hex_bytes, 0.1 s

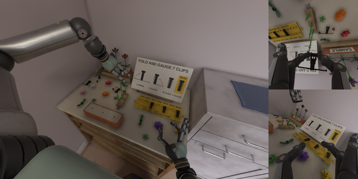R 170 524 256, -17 -2 99, 87 -48 13, 44, tips 0 -31 145, 23 101 131, 0 30 147, -23 103 129. L -106 392 545, 32 89 31, -76 4 65, 16, tips 0 20 144, 23 -83 143, 0 -15 146, -23 -87 142. Base. Head 23 44. Camera 1417, 0 70 72, 100 0 0

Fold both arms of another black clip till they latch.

800800800800800800A668008008008008008008008008008008008007D07467FC8037F899BFDB800800800800800800800800800800800800800800800800800
